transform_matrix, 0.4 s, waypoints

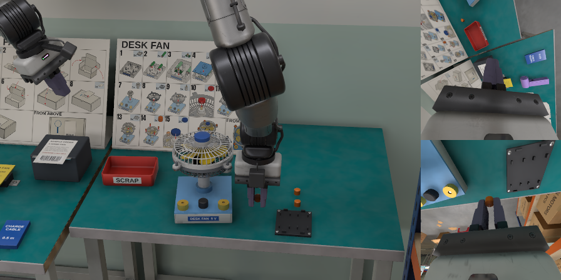R 193 -284 84, 0 0 -100, 73 -69 0, 14. L -90 32 313, 36 -12 -92, -92 -21 -33, 0. Base. Camera -536 -1153 873, 50 71 -49, 81 -59 -3
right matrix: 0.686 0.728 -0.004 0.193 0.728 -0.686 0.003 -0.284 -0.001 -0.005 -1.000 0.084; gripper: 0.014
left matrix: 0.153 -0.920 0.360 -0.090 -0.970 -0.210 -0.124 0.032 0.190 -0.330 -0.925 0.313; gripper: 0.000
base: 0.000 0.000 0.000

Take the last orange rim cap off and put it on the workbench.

right matrix: 0.670 0.743 -0.001 0.197 0.743 -0.670 0.003 -0.290 0.002 -0.003 -1.000 0.017; gripper: 0.028
left matrix: 0.153 -0.921 0.359 -0.090 -0.970 -0.210 -0.124 0.032 0.190 -0.329 -0.925 0.313
